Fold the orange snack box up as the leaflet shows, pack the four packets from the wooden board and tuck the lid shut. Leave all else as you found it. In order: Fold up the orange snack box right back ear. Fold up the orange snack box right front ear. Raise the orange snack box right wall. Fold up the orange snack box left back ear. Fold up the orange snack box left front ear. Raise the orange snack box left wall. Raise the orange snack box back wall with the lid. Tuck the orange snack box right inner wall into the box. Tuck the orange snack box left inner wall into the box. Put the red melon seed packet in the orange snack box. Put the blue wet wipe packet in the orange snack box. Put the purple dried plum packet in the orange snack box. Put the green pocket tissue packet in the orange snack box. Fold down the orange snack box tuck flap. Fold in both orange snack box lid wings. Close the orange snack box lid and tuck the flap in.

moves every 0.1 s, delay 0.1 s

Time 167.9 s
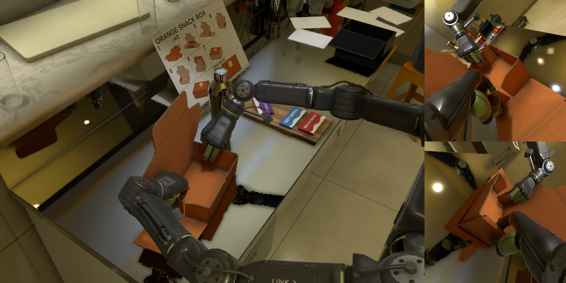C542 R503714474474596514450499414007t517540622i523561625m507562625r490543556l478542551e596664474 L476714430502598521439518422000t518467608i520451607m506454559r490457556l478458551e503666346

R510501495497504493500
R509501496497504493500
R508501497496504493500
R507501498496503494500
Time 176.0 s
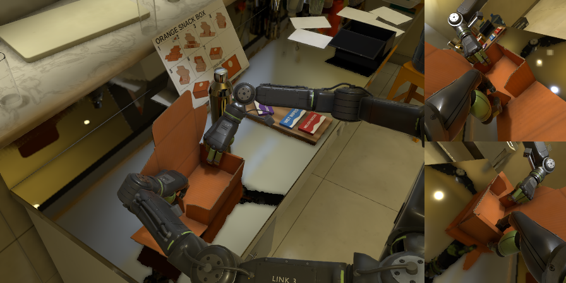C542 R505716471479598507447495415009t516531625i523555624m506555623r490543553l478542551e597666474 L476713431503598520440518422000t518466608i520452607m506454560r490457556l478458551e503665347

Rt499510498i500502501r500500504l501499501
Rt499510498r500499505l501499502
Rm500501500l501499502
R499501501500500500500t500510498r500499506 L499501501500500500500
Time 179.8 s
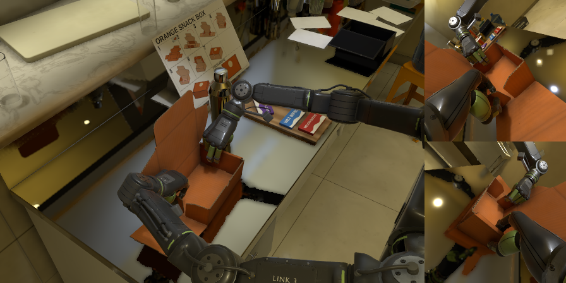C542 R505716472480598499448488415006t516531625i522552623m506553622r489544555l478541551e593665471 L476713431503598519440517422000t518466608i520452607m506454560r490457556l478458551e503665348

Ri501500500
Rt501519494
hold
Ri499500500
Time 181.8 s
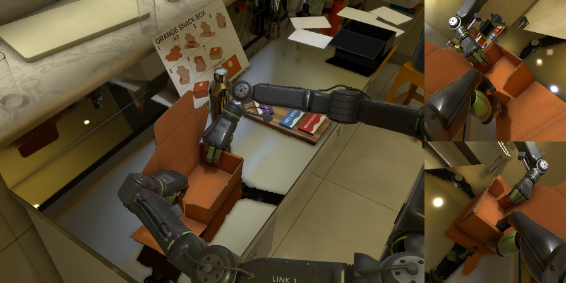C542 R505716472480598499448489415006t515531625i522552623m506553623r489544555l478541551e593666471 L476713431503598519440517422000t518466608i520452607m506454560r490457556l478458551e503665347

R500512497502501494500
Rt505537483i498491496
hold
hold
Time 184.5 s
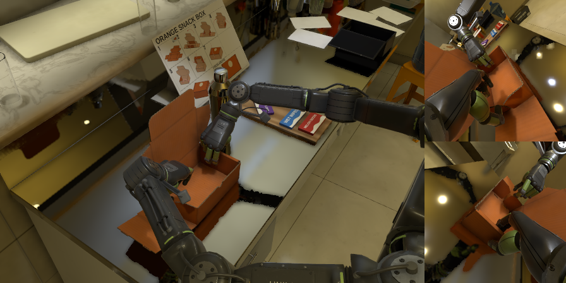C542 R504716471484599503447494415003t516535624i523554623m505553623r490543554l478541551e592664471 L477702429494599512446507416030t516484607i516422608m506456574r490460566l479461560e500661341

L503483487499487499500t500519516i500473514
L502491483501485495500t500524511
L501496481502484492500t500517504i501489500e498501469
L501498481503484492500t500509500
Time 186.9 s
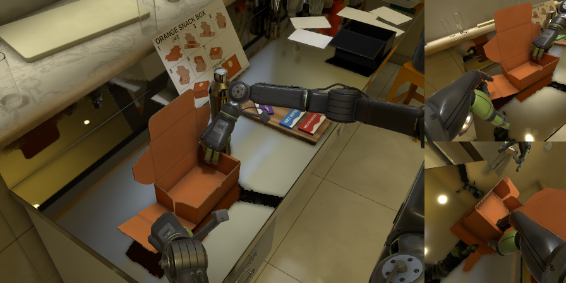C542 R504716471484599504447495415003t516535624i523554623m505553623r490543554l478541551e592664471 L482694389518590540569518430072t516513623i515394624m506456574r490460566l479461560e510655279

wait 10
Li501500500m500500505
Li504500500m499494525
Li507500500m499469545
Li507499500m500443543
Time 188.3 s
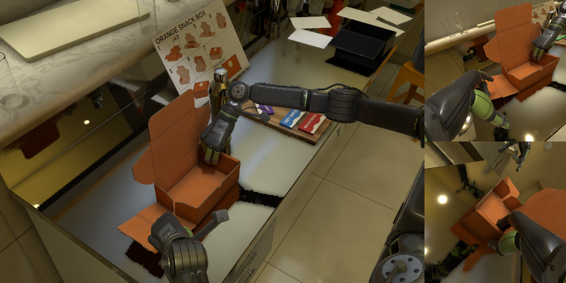C542 R504716471484599504447495415003t516535624i523554623m505553623r490543554l478541551e592664471 L482694389518590540569518429073t516513623i518395624m506455590r490460566l479461560e510655279

Lm501444524
Lm502468505
Lm501487500
hold
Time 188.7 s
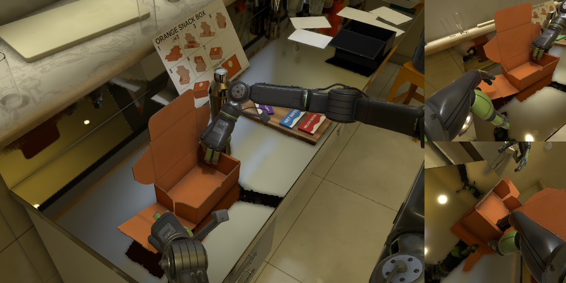C542 R504716471484599504447495415003t516535624i523554623m505553623r490543554l478541551e592664471 L482694389518590540569518429096t516513623i524394624m506398625r490460566l479461560e510655279

hold
hold
hold
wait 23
L490505495501493496500
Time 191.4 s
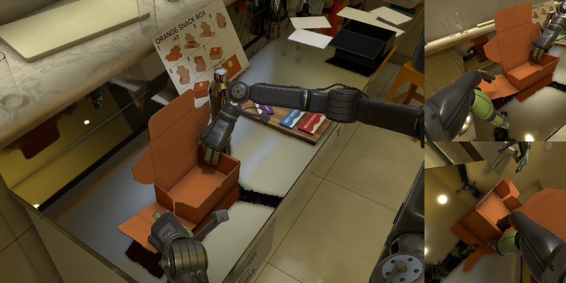C542 R504716471484599504447495415003t516535624i523554624m505553623r490543554l478541551e592664471 L482694389518590540569518429096t515513623i524394624m506394625r490460566l479461560e510655279

L479512489502487492500
L474515487502485490500
L474514488502485490500
L475514488502485491500
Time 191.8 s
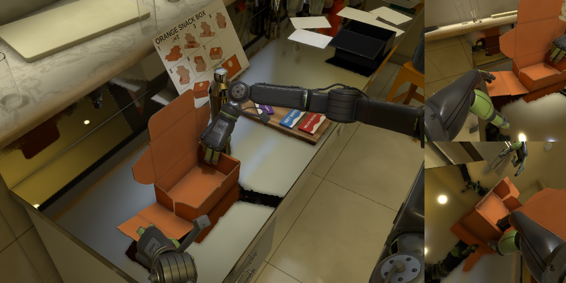C542 R504716471484599504447495415003t516535624i523554623m505553623r490543554l478541551e592664471 L473698385521586546582510444096t515513623i524394624m506394625r490460566l479461560e511655278

L477514489502485491500
L487520496500488492500
L497525504499490494500
L506525510498492497500
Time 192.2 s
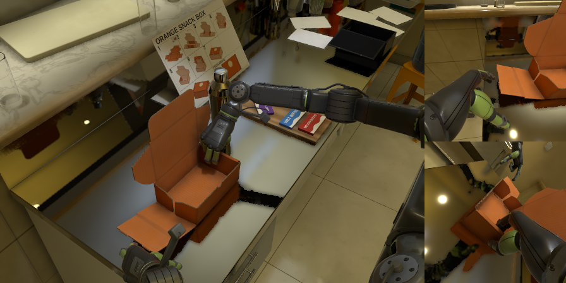C542 R504716471484599504447495415003t516535624i523554624m505553623r490543554l478541551e592664471 L465706381522582552592500462096t515513623i524394624m506394625r490460566l479461560e511657279

L512520514499494500500
L517510517501496504500
L519500519503497509500
L520494519505496512500e505516502
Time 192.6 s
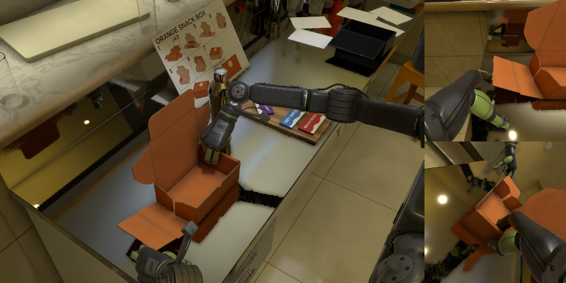C542 R504716471484599504447495415003t516535624i523554624m505553623r490543554l478541551e592664471 L470713387515583554595503470096t515513623i524394624m506394626r490460566l479461560e511664282

L520493518507494513500i500501501e507520503
L519492518508494514500
L518492518508494515500
L518492518508495515500
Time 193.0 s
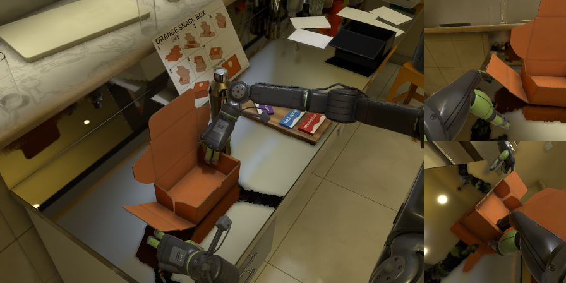C542 R504716471484599503447494415003t516535624i523554624m505553623r490543554l478541551e592664471 L479709396491576565594528481096t516513623i524394624m506394626r490460566l479461560e516676284

L520493518509496515500
L521494517509497514500
L520495518509497513500e518529514
L519496520506495509500
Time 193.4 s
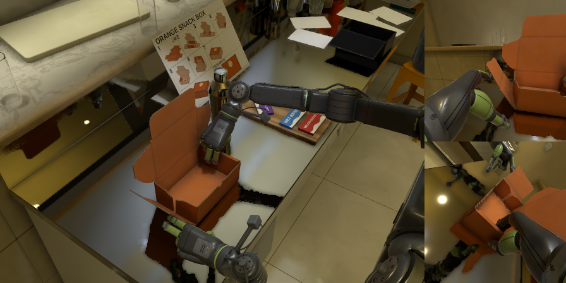C542 R504716471484599503447494415003t516535624i523554624m505553623r490543554l478541551e592664471 L486706403474564572588547490096t516513623i523394624m506394626r490460566l479461560e522687288

L516497521502492505500
L510498514
Li501501500
L500500501500500500500
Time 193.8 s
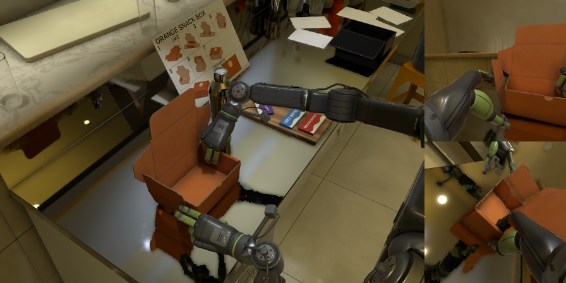C542 R504716471484599503447494415003t516535624i523554624m505553623r490543554l478541551e592664471 L492705409464559572585553499096t516513623i523393624m506394626r490460566l479461560e527698298

hold
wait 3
Li501502501
Li501504501
Li501505501
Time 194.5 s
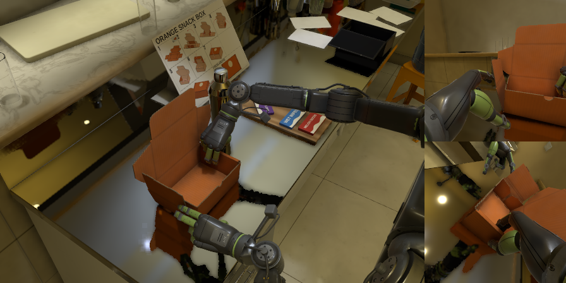C542 R504716471484599503447494415003t516535624i523554624m505553623r490543554l478541551e592664471 L491705409464559572585553499096t516513623i524394624m506394626r490460566l479461560e527698298

Li501505501
Li500505501
Li500505502
Li500506502
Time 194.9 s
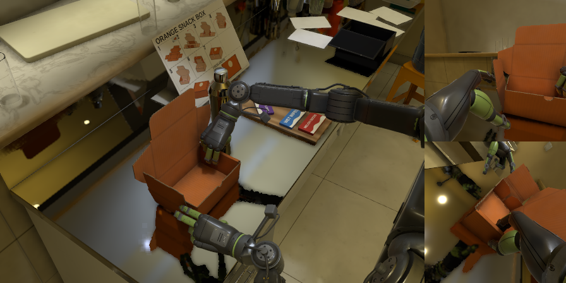C542 R504716471484599503447494415003t516535624i523554624m505553623r490543554l478541551e592664471 L491705409464559572585553499096t516513623i524398625m506394626r490460566l479461560e527698298

Li500506502
Li500506501
hold
hold
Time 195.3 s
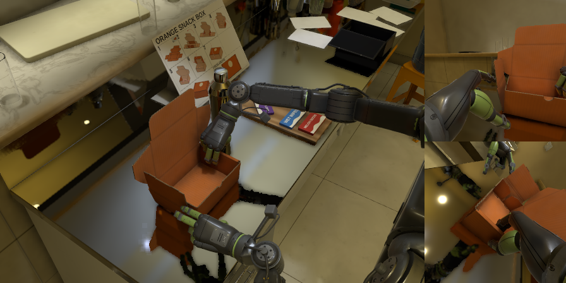C542 R504716471484599503447494415003t516535624i523554624m505553623r490543554l478541551e592664471 L491705409464559572585553499096t516513623i524403626m506394626r490460566l479461560e527698298

hold
Li500501501
hold
L500500502
L496498505499500499500i500501500
L491495510498501498500i500500499
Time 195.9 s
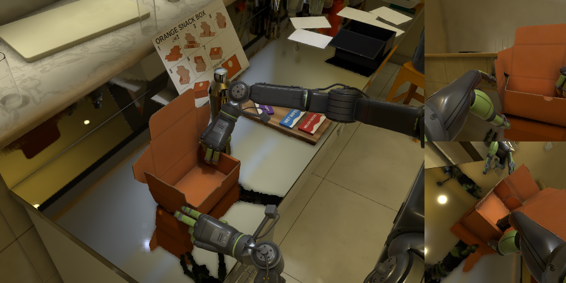C542 R504716471484599503447494415003t516535624i523554624m505553623r490543554l478541551e592664471 L491705409464559572585553499096t515513623i523404627m506394626r490460566l479461560e527698299

L488492513498503498500i500498499
L488492514499505498500i500496499
L488493514498506499500
L488494514496506500500
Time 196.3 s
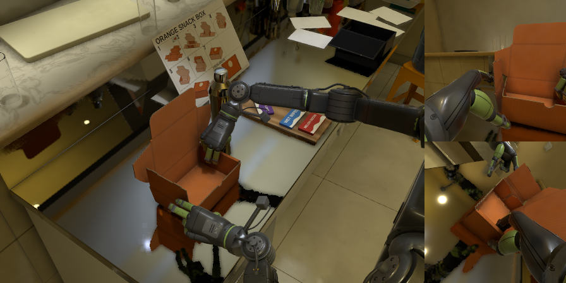C542 R504716471484599503447494415003t516535624i523554624m505553623r490543554l478541551e592664471 L487702414469562572586550495096t515513623i523402626m506394626r490460566l479461560e523696302

L489494514495507500500i501500500e482485508
L489495514494507500500
L492497513493510501500
L496499512494514501500i501501500
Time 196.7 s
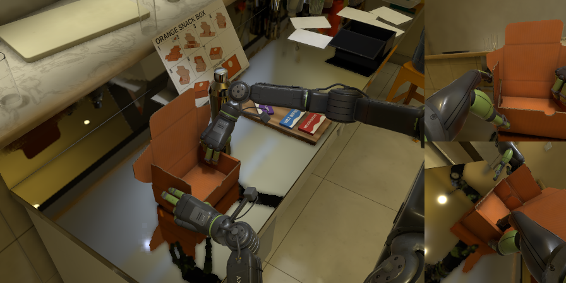C542 R504716471484599503447494415003t516535624i523554624m505553623r490543554l478541551e592664471 L482700420477568570585549480096t515513623i523401626m506394626r490460566l479461560e514688306

L498499510494516502500
L501499509493516502500t500493502i501503502m500503500
L503501510490514501500t499492502i501502500m500505500
L504503510487511501500i501500500
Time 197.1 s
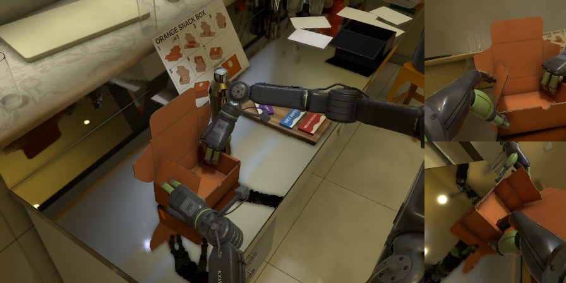C542 R504716471484599503447494416003t516535624i523554624m505553623r490543554l478541551e592664471 L482700424489573567577549460096t516512623i522402626m506394626r490460566l479461560e510682305

L506504509484508501500t500498501i501499499m500505500
L506505507482506501500t500495501i501500500m500501500
L505506508481505501500t501482503i501508502m500507501r500499498l500499498
L504506508480504500500t501470502i500515502m500513500r500500497l500500497e487477526
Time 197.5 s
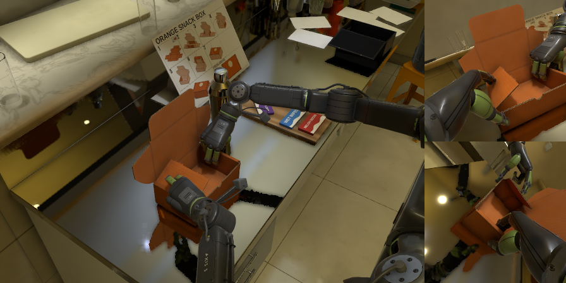C542 R504716471484599503447494415003t516535624i523554624m505553623r490543555l478542551e592664471 L484701426495586550571539441092t515507625i522401625m506400625r490460566l479461560e503671310

L502506508480503499500t501472501l501500497
L501506508481502499500t502479500i500507500r500500497l501500497
L501505505487501499500t502489499r500500497
L501503503494500499500t502498499i501499499m500503500r500500497l500500498
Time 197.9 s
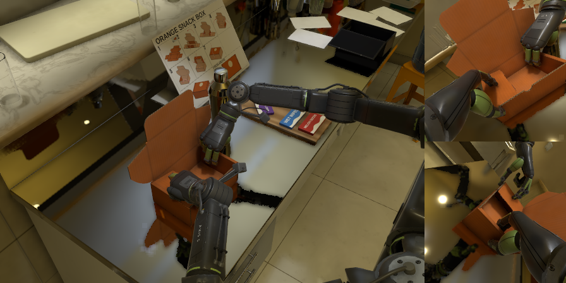C542 R504716471484599504447495415003t517536624i523555624m505553623r490543555l478542552e592664471 L485704427497597525568520429060t513486627i523415627m506408625r490460563l479461557e498663322

Lt502503499i500497499m500501500r500500497l500500498
Lt501504499i500498499l500500498
Li500500499m500502500r500499498l500499498
Lt500512499i501494499m500498500r499500506l500500505
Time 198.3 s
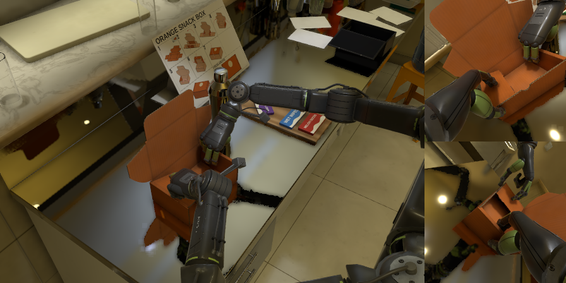C542 R504716471484599504447495415003t517536624i523555624m505553623r490543555l478542552e592664471 L485704428497598520568517428061t515487625i523413626m506409625r491460559l479461554e498662324

Lt500516499i501489499m500491500r499499505
L501502500m500489500r500500506
Li500494500m500490501r500500502
Lm499494500r500500502l500500501
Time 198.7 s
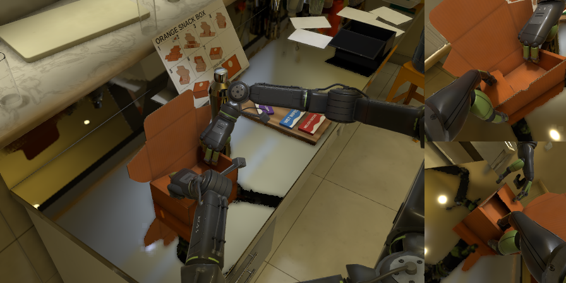C542 R504716471484599504447495415003t517536624i523555624m505553623r490543555l478542552e592664471 L485704428497598520568517428084t515502625i524404625m507403625r490460564l479461558e498662324

Lt500502500i500498500m499495500
L500501501497503500500t500507499i500493499m499490499
L500502503495507500500t500503500i500496500m499495500
L500502504494509499500t500504499i500497500m499494500
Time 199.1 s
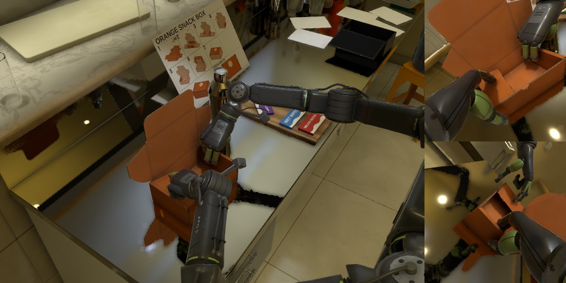C542 R504716471484599504447495415003t517536624i523555624m505553623r490543555l478542552e592664471 L485705428497598518566515427095t515507624i524399625m506394625r490460566l479461559e498661324

L500502503494510499500i500499500m500499501
L499503503493507498500m500500501
L498504502491501498500m500503501
L498505502490498498500m500504501
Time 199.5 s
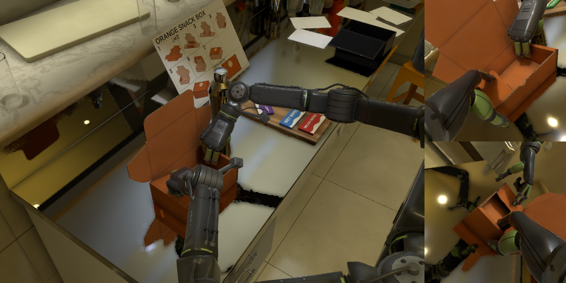C542 R504716471484599504447495415003t517536624i523555624m505553623r490543555l478542552e592664471 L485705429501600509556508418096t515511623i524395625m506389625r490460566l479461559e497658327

L498506501490498497500m500505501
L497506500490498497500m500506501
L496505499491498498500m500507501
L495504499492498498500m499507500
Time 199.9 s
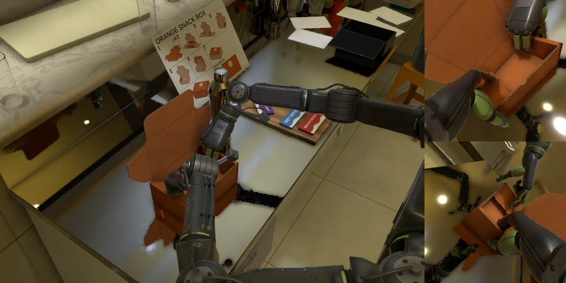C542 R504716471484599504447495415003t517536624i523555624m505553623r490543555l478542552e592664471 L484707428504600495558494419096t515511623i524395625m507390625r490460566l479461559e497656334

L495504498492498498500t500499500i500501500m499508500
L495503498494498499500m499508501
L495501497497499500500t500499501i500501501m499507501
L496500496498499500500m498506501
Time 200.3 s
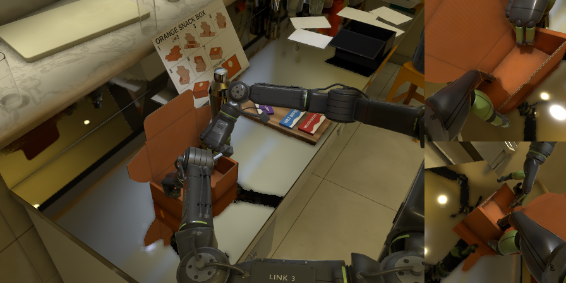C542 R504716471484599503447494415003t517536624i523555624m505553623r490543555l478542552e592664471 L482709428506599485560485421096t515510623i524397625m507396625r490460566l479461559e498655339

L496499496t500498501i500502501m498507501
L496498496500502501500
L495497496502507502500
L495497495503510503500t500496501m498502500r500500499e497496488
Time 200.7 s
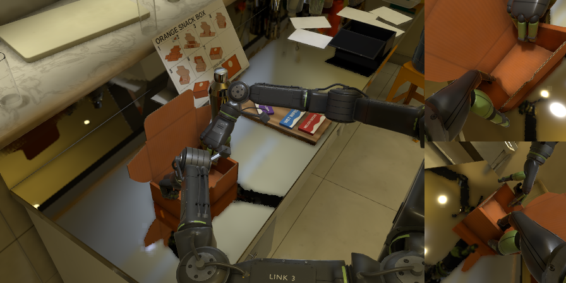C542 R504716471484599503447494415003t517536624i523555624m505553623r490543555l478542552e592664471 L481709426506599484559484421095t515509624i524398626m508398625r490460566l479461559e498655338

L495497494503511503500t500491502i499502500m498503500r500500498l500500498
L494497495503512502500t500484502i499505501m498507500r500500497
L493498495503513501500t501477502i499510502m498512500r500500497l501500497
L491499496502515501500t500479501m499512500r500500497
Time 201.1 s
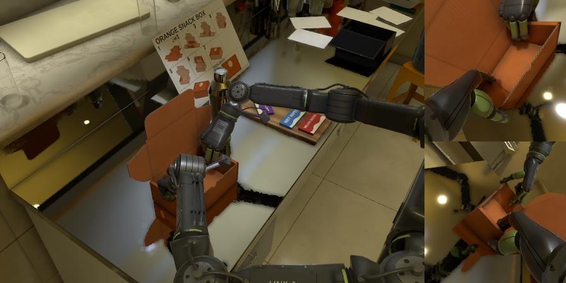C542 R504716471484599503447494415003t517536624i523555624m505553623r490543555l478542551e592664471 L478708424500599488541489410082t515498626i523402626m508400625r490460564l478461558e497654332

L491499496501516501500t501485499i500508501m498512500r500500497l501499498
L492500497501513501500t501482497i500510501m498516499r500500497l501499498
L492500499501510502500t501487497i500508500r500500497l500500498
L492500500500509502500t499519499i501497498m498505500r500500502l500500502
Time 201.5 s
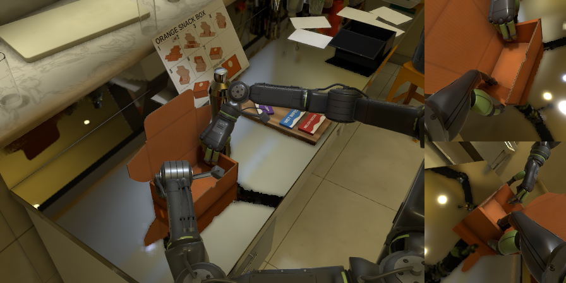C542 R504716471484599503447494415003t517536624i523555624m505553623r490543555l478542551e592664471 L476708424497599490522491403054t516478626i523412628m508405626r490460561l479460555e497655331

L492500500500509502500t499520500i501498498m497509500r500500503l500501503
L492499500501510502500t499521500i501495498m497505500
L493499501501510502500t500506499i500495499m497502500r500500504l500501503
L492500502501511502500i500496499m498501499
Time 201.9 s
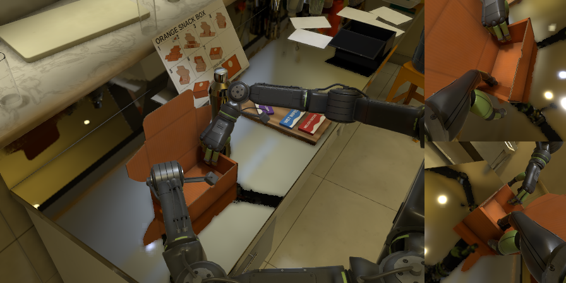C542 R503716471484599503447494415003t517536624i523556624m505553623r490543555l478542552e592664471 L474709424493599491506491401066t515491625i524413626m508409626r490460563l479461557e497656332

L493500502502512502500t500492500i500502500m499504500r500500502l500500501
L494499502502512502500t501482499i499509500m499509499r500499498l500499498
L495499503501511502500t501473496i499513500m499514499r500500497l501500497
L496500504501510502500t501477496i499511500m499514499r500500497l501499497
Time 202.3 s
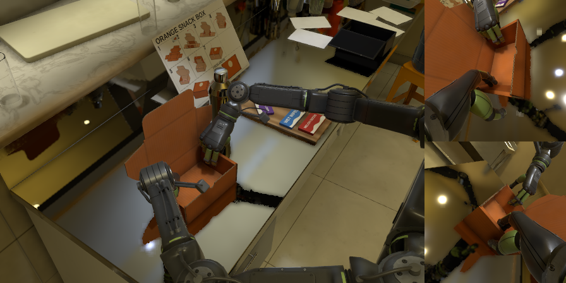C542 R503716471484599503447494415003t517536624i523556624m505553623r490543555l478542551e592664471 L471709425490599495488493401060t515486625i524413626m507410625r490460565l479461558e498657334

L496499503501511502500t501484496i500508500m499512499r500500497l501499498
L496499503502512501500t499515503i501498500m500501501r500500499l500500499
L495500503502513501500t499517504i501502500m500501501r500500504l500501504
L495500503502514501500m500508500
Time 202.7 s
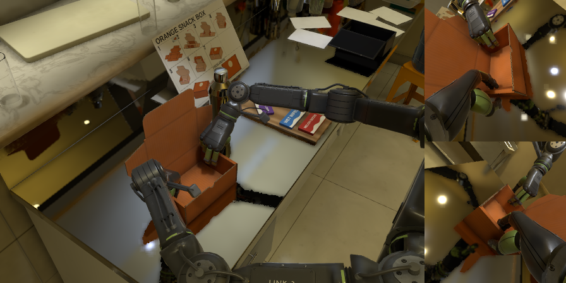C542 R503716471484599503447494415003t517536624i523556624m505553623r490543555l478542551e592664471 L470709427488599498470495405030t516466621i523423626m507418625r490460562l479460555e499658338

L496500504502515501500t499503501i500503500m499504500
L496500503501514501500t500494499m499502499
L497499502501511500500t500490498i500502499m499501499r500500498l500499498
L498499502501509500500t501490498i499504499m500503499r500500497l500500498
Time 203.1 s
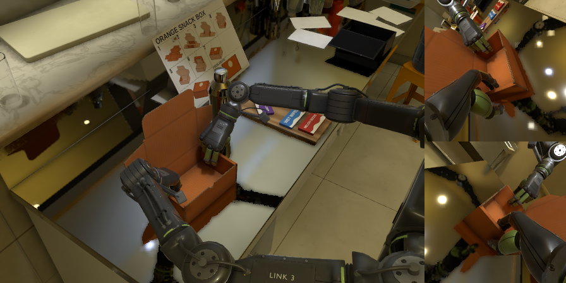C542 R503716471484599503447494415003t517536624i523556624m505553623r490543555l478542552e592664471 L468709428487599504450497413043t515479625i524423626m506420626r490460566l479461560e500659345

L498500502501509500500t500494499l500500497
L499500502501507500500r500499498l500500498
L500500502500504500500i500505500
L501500503500502500500t500499500m500502500
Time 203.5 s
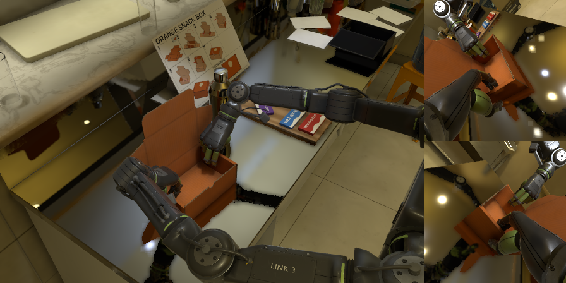C542 R503716471484599503447494415003t517536624i523556624m505553623r490543555l478542551e592664471 L468709429488599507439499421032t515470623i524424625m506422625r490460563l479461557e502658351

L502501503500502500500i500505500
L502501503500502500500t500498500m500502500
L502501503501503499500t500498500i499504500
L502501502t500498500m500502500
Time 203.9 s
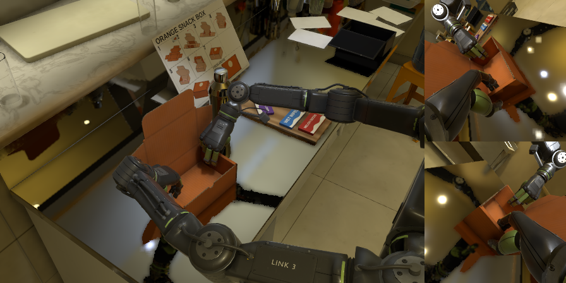C542 R503716471484599503447494415003t517536624i523556624m505553623r490543555l478542551e592664471 L468710430489599508436499423028t515469623i524427625m506424625r490459562l478461556e503657353

Lt500498500i500504500
Lt500498500m500502500
Lt500498500i500504499m500502500
Lt500498500
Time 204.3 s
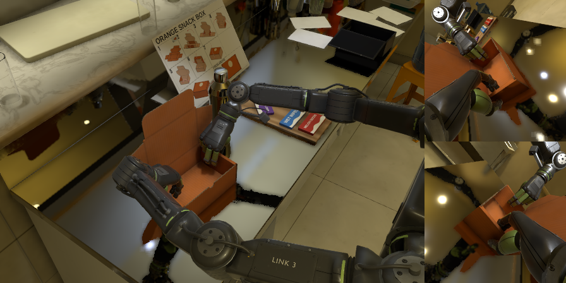C542 R503716471484599503447494415003t517536624i523556624m505553623r490543555l478542551e592664471 L469710431490599509435501424024t516467623i524430626m506426625r490459562l478461556e503657355

Lt500497499i500504499m500502499
Lt500496499i500505499m500502499
L497501502499502501500t500495498m500502499
L494501503497503503500t500494499i499506499m500502500r500500499
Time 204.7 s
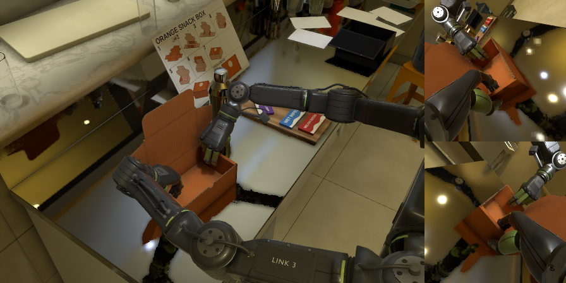C542 R503716471484599503447494415003t517536624i523556624m505553623r490543555l478542551e592664471 L469710431490599509435500424021t516465623i524430625m506428624r490459562l478461556e503657355

L495501502498503502500t500495499i499506499m500502500
L497502500t500494499i499507499m500503500l500499499
L498502499501500499500t500493498i499509498m500504499r500500499
L498503498502500499500t500492497i498510498m500504499
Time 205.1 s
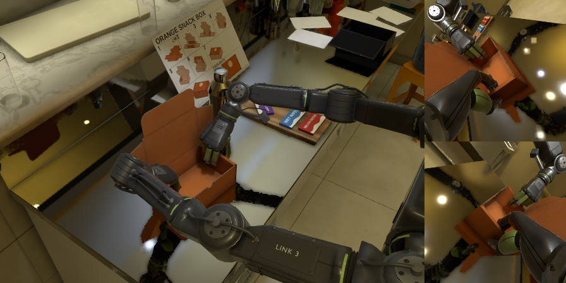C542 R503716471484599503447494415003t517537624i523557624m505553623r490543555l478542551e592664471 L467710431489599508432498427016t516462622i524431625m506430624r490459562l478460556e507654362

Lt500491497i498511498m500505499
Li498512498m500506499r499500499l501500499
L499503499t501490496i499513497
Lt501489496m499506498r500499499
Lt501487495i498513496m499506497r500499499l500500499
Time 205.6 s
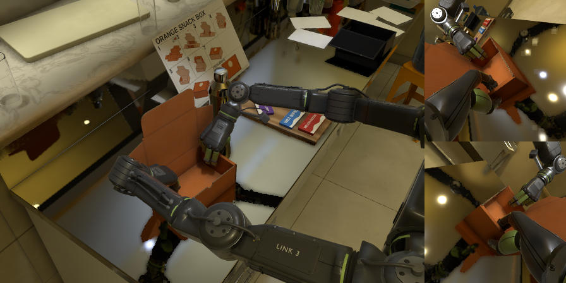C542 R503716471484599503447494415003t517537624i523557624m505553623r490543555l478542551e592664471 L467711431490599510431501427015t516461622i524432626m507431624r490459560l479460554e507654363

Lm499507497
Lt501485494i498514496r500500499
L497503498500500499500
L498503497502500498500t502483493i498515496m500508498r500500499l500499499e513491525
L499503497503500498500
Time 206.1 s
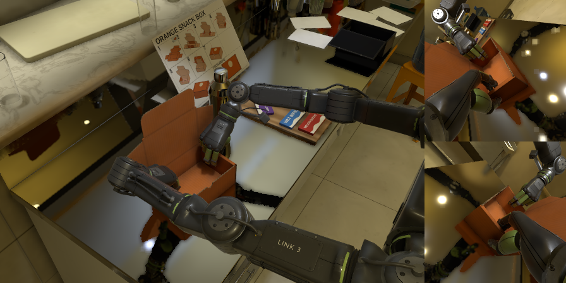C542 R503716471484599503447494415003t517537624i523557624m505553623r490543555l478542551e592664471 L467711431492599511431503427014t516461622i524432625m506432624r490458559l478460554e508653366

L499503497502500498500t502482492i498516495m500509497r500499499e497503494
L500503497t502481492i498517495m500510496r500499499e494506488
Le496504492
Lt503480491i498518495m500511496r500500499l501500499
